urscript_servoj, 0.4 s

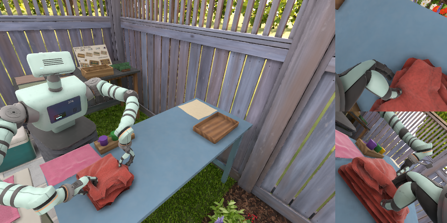R joints 67 57 -46 76 150 -81 -51, 582 -169 64, -1 34 -94, -3 94 34, 32, tips 13 17 104, 18 62 105, 4 62 105. L joints 103 34 -82 69 125 -97 165, 605 11 64, -12 -61 -79, -16 -77 62, 32, tips 13 -17 104, 18 -62 105, 4 -62 105. Torso joints 140. Base. Camera 1108 -353 775, -47 70 -53, 82 58 4
servoj([1.1663, 0.9946, -0.7954, 1.3221, 2.6135, -1.4140, -0.8964]) # right
rq_move(154) # right
set_thumb([0.013, 0.017, 0.104]) # right
set_index([0.018, 0.062, 0.105]) # right
set_middle([0.004, 0.062, 0.105]) # right
servoj([1.7959, 0.5878, -1.4397, 1.2122, 2.1784, -1.6909, 2.8816]) # left
rq_move(154) # left
set_thumb([0.013, -0.017, 0.104]) # left
set_index([0.018, -0.062, 0.105]) # left
set_middle([0.004, -0.062, 0.105]) # left
set_torso([0.140])
set_base([0.000, 0.000, 0.0000])

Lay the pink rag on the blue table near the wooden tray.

servoj([1.1652, 0.9956, -0.7949, 1.3207, 2.6148, -1.4162, -0.8974]) # right
rq_move(157) # right
set_thumb([0.013, 0.017, 0.105]) # right
set_index([0.018, 0.061, 0.105]) # right
servoj([1.7969, 0.5885, -1.4399, 1.2083, 2.1823, -1.6954, 2.8792]) # left
rq_move(155) # left
set_thumb([0.014, -0.016, 0.105]) # left
set_index([0.018, -0.061, 0.105]) # left
set_base([0.000, 0.000, 0.0001])
